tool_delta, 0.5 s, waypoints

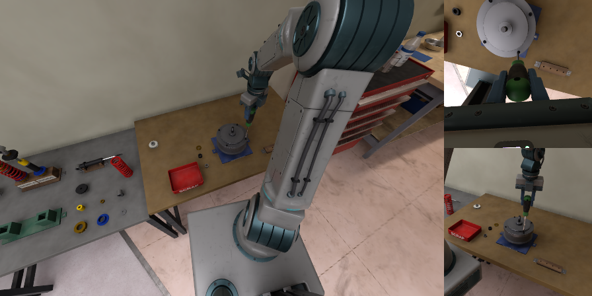R 119 521 533, -3 100 3, 73 0 69, 31. Base. Head -12 55. Camera 796, 0 82 57, 100 0 0

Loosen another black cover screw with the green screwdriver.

R500500505505500364490 B500500500 E500500
